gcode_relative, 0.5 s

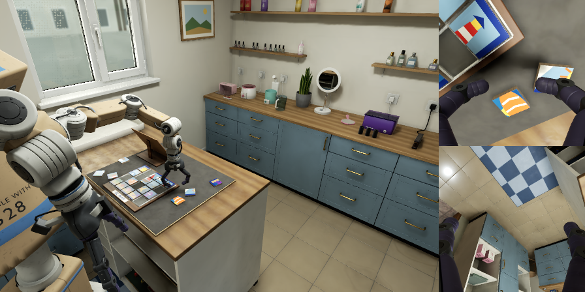R 440 -133 1249, 27 11 -96, -39 92 0, 126, tips 0 -74 146, 0 74 147. L 286 542 897, 2 -5 -100, 90 44 -1, 52, tips 0 35 133, 0 -34 134. Base. Camera 703 -439 1675, -18 86 -47, 98 20 0

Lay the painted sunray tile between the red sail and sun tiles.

T1 G91 G1 X-0.3 Y-0.1 Z0.2
T2 G91 G1 X57.5 Y4.9 Z-11.5 A1.6 B0.9 C-7.1 S52.1
